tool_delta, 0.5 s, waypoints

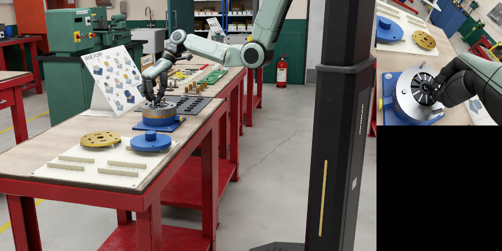R -143 393 1608, -4 100 -2, -87 -4 -48, 0, tips 20 45 148, 31 64 150, 8 64 149, -13 51 67. Base. Camera 490, -1 30 95, 100 2 0

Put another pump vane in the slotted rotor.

R500500501500500500505t500497500i500503500m500503500r500500500 B500500500
